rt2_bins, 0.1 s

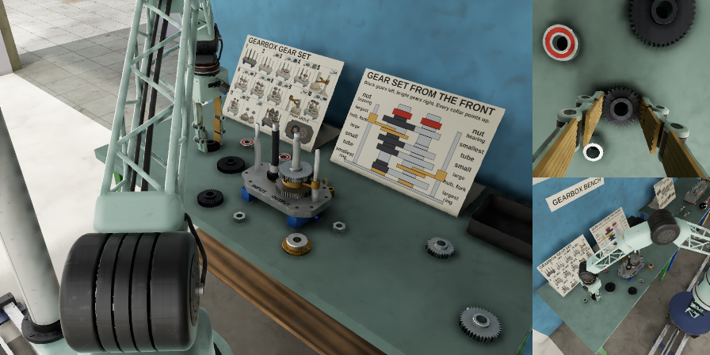R 717 688 27, 0 0 -100, -100 0 0, 54. Camera -160 -394 798, 61 57 -55, 69 -73 0

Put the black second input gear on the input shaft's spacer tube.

0 128 126 137 128 128 128 191
